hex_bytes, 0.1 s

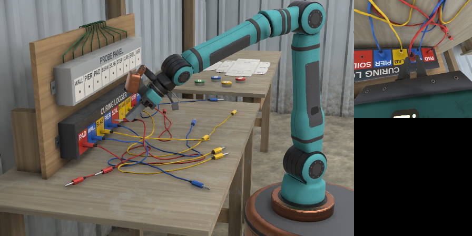R -163 502 1628, -72 69 -13, 18 -1 -98, 15. Camera 637, 0 30 95, 100 1 0

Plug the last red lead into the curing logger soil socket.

8776A98168A87FF898EEF
